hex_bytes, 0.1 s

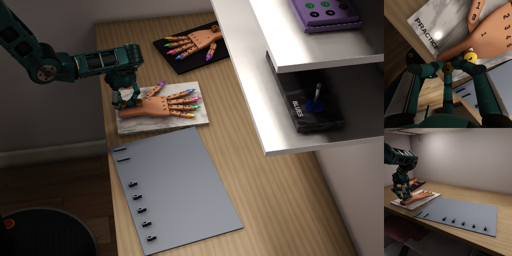R -219 1324 1397, 0 100 -2, 64 -1 -77, 20, tips 0 -19 152, 15 9 152, -16 9 152. Base. Camera 1389, 0 72 70, 100 0 0

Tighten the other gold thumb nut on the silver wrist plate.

8067F680181280BA7DF70800800800800800800800800800800800800
